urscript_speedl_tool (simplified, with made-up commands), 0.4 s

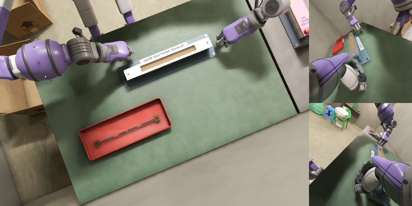R -127 915 270, 0 100 1, 95 0 30, 24, tips 15 28 125, 24 67 125, 6 66 126, -10 40 66. L 285 915 337, 0 100 0, 89 0 46, 26, tips 15 -26 124, 23 -67 125, 6 -67 125, -10 -40 66. Base. Camera 933, 1 100 9, 100 -1 0

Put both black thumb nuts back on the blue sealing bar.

right: speedl(in_tool([0.000, 0.000, 0.000, 0.00, 0.00, 0.00]), a=5)
right: rq_move(238)
right: set_thumb([0.002, 0.019, -0.006])
right: set_index([-0.002, -0.001, -0.001])
right: set_middle([0.000, -0.003, -0.004])
right: set_ring([0.000, 0.000, -0.005])
left: speedl(in_tool([0.000, 0.000, 0.000, 0.00, 0.00, 0.00]), a=5)
left: rq_move(237)
left: set_thumb([0.002, -0.024, -0.009])
left: set_index([-0.002, 0.001, -0.004])
left: set_middle([0.000, 0.002, -0.007])
left: set_ring([0.000, 0.000, -0.008])
set_base([0.000, 0.000, 0.000])
